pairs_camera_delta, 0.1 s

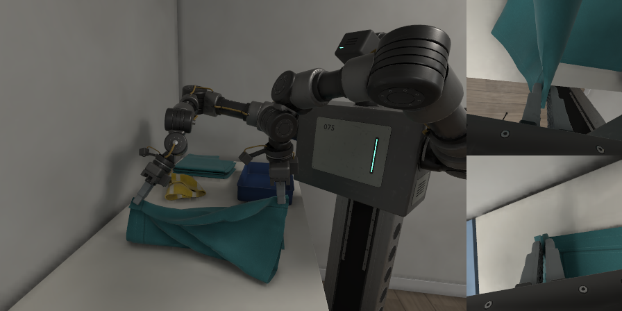R -293 138 861, -54 83 -13, 1 17 99, 6. L 127 111 738, 12 89 45, 14 -46 88, 10. Base. Camera 503, 3 -96 -27

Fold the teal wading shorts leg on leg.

R: position x=+0 y=+4 z=-13 rotation rx=-0.4 ry=-1.0 rz=-0.1 grip=-1 | L: position x=+2 y=+2 z=-6 rotation rx=+0.0 ry=-1.0 rz=-0.3 grip=-4 | base forward=-1 left=+0 turn_left=-1.0
